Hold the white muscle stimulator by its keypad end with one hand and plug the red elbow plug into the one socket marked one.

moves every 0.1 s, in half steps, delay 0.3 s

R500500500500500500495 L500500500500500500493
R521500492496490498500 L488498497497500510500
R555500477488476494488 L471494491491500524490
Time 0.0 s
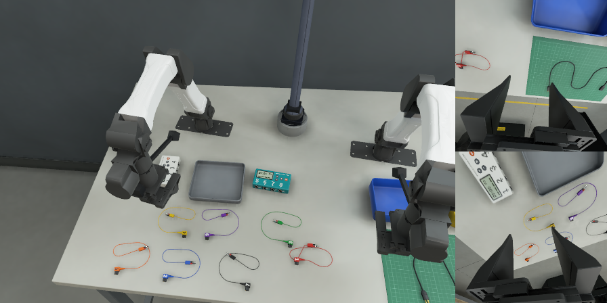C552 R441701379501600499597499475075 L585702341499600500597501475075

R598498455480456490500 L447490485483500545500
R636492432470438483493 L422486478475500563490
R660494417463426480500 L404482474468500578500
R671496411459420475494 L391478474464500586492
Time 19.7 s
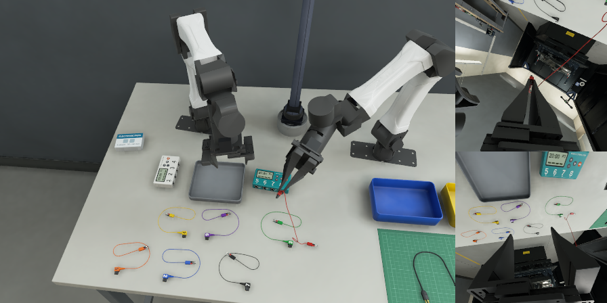C552 R485688385506593464599498512075 L518682359441518421580524446007

R373570594513512500500 L556424528515514474500
R379574589513510500500 L560458565520522463500
R385574580513508500500 L566504606526532454500
R399568565508504501500 L568542636531538445500
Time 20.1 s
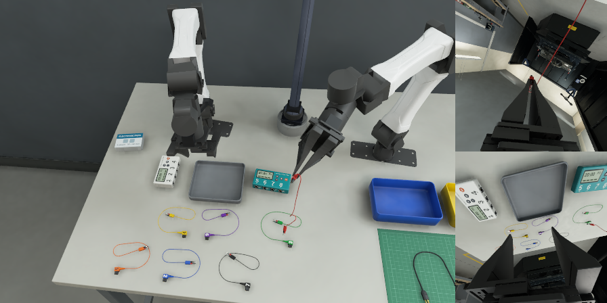C552 R464697401501596472600498497075 L525660355442517421581524446007

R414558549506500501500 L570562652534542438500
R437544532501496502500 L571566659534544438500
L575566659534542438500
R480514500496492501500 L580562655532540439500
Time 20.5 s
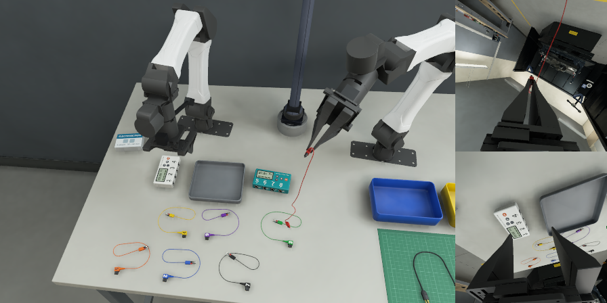C552 R446708416498598482599500484075 L532649365436527428576518438007

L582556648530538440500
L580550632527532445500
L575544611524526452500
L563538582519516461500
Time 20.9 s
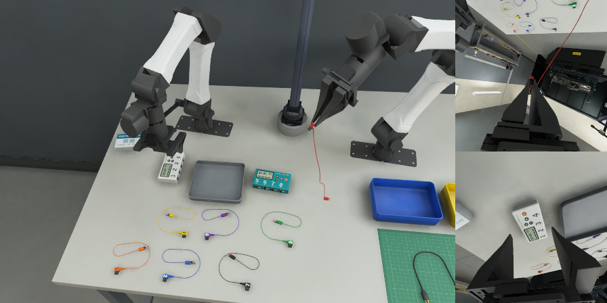C552 R438713421497599484599501483075 L538654387431550448564510424007

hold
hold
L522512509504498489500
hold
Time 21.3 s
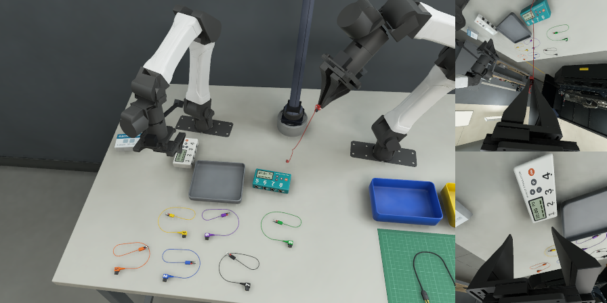C552 R438714421497599483599501485075 L546658405435568466551506414007

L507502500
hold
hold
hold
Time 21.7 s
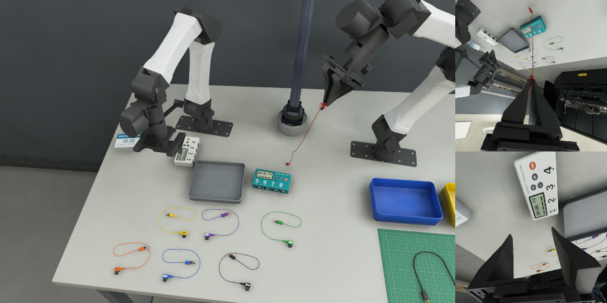C552 R438714421497599483599501485075 L549660408440574469550505414007

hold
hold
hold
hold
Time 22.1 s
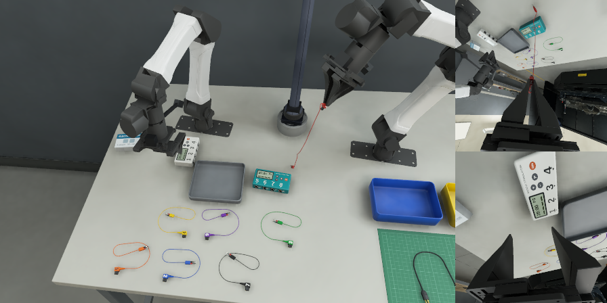C552 R438714421497599483599501485075 L550660408440574469551505414007

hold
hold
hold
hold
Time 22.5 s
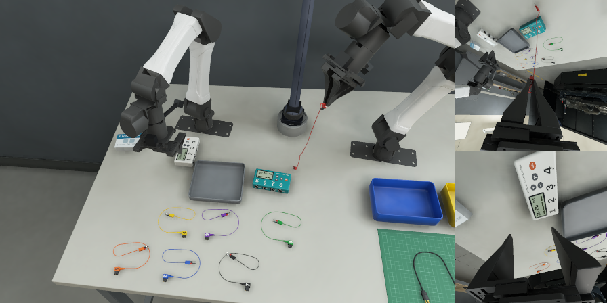C552 R438714421497599483599501485075 L550660408440574469551505414007

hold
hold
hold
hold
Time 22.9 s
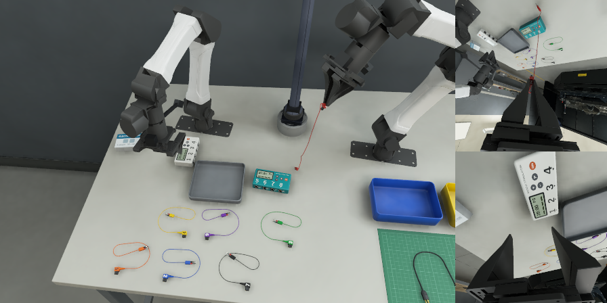C552 R438714421497599483599501485075 L550660408440574469551505414007

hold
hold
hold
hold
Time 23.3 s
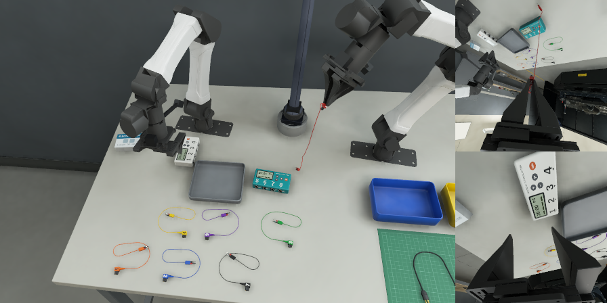C552 R438714421497599483599501485075 L550660408440574469551505414007

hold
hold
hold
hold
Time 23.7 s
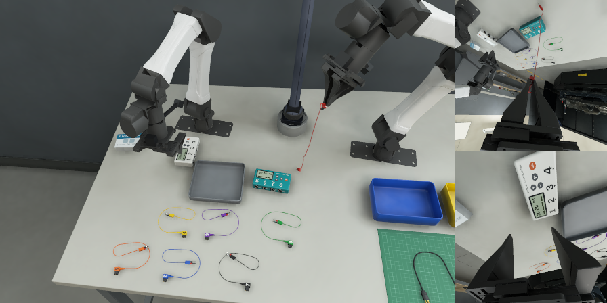C552 R438714421497599483599501485075 L550660408440574469551505414007

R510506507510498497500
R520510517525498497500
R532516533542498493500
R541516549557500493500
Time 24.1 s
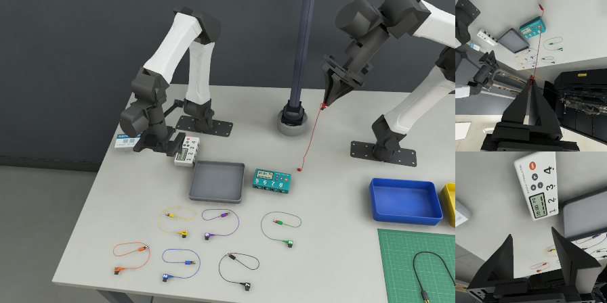C552 R438714421497599483599501485075 L550660408440574469551505414007

R544516559564502495500
R544512562565504497500
R537508557558504497500
R529504546549504499500
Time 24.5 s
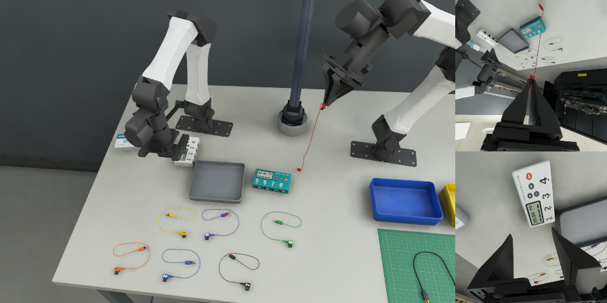C552 R442716422501600497599499489075 L550660408440574469551505414007

R518500534
R509496523521504502500
hold
hold
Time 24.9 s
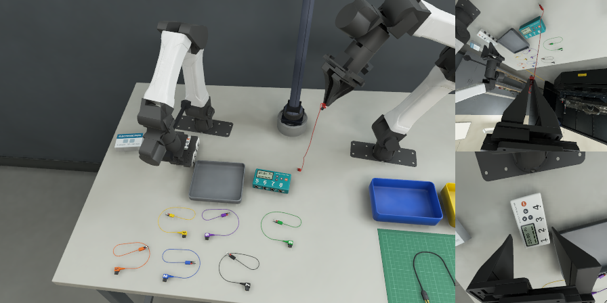C552 R448719429505597525599498489075 L550660408440574469551505414007

hold
hold
R498510504505494504500
R495522504508490504500
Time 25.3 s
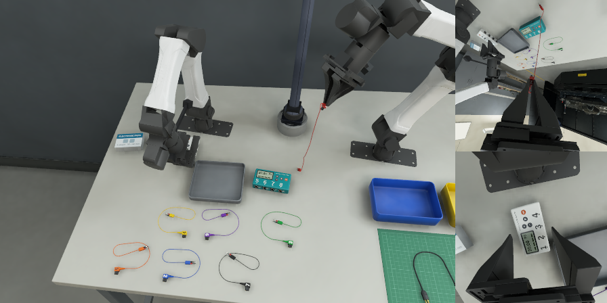C552 R449719432505594533599499488075 L550660408440574469551505414007

R494534505508488504500
R492540499
R491544494500494503500
R493542490
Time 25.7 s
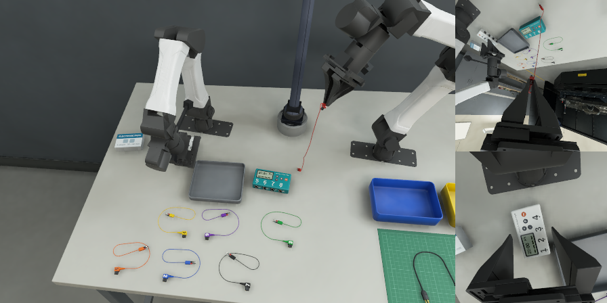C552 R450720433504593536600499490075 L550660408440574469551505414007

R494534489
R494522489
hold
R495508494497498502460
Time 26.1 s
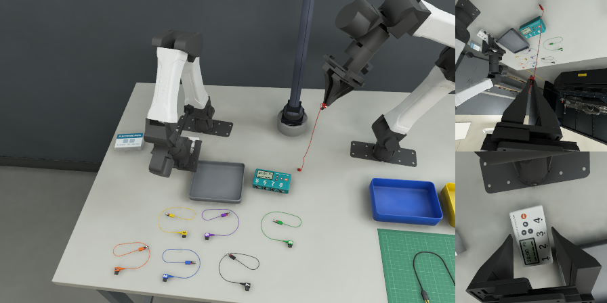C552 R449725433503592539600500492075 L550660408440574469551505414007

R496504495498498501460
R496504498498498501460
R496502498500498503490
R496502498500498503490
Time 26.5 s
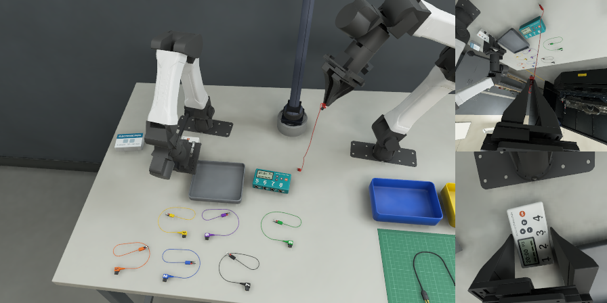C552 R449727432503593537600500492061 L550660408440574469551505414007

R496502498500498503490
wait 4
R491492494498490501500
R483484490498482501500
R470480483498468501500
R460482480501454502500
